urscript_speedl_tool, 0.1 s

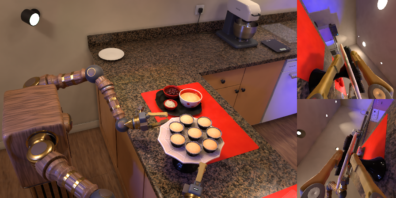R 249 840 649, 36 -23 90, 9 97 21, 24. L 119 841 941, 97 -22 4, -22 -98 0, 25. Camera 1918, 3 61 79, 100 -5 0

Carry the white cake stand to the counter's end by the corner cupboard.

speedl(in_tool([-0.020, 0.017, 0.059, 0.00, 0.00, 0.00]), a=5) # right
rq_move(194) # right
speedl(in_tool([-0.038, -0.017, 0.061, 0.01, -0.03, -0.02]), a=5) # left
rq_move(200) # left
